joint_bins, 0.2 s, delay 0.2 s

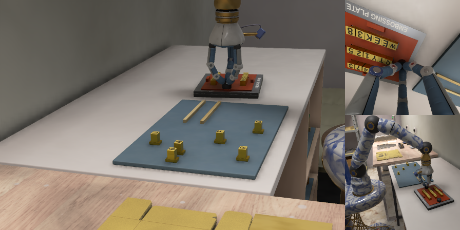R joints 28 26 9 99 -4 55 -105, 496 -169 47, 1 0 -100, 6 100 0, 6, tips 0 -11 146, 9 4 146, -10 6 146. Torso joints 462. Base. Camera 165 1185 395, 32 -90 -31, -94 -33 -3

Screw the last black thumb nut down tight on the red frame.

114 128 110 128 138 128 209 15 128 128 128 128 128 128 128 128 128 128 128 128 128
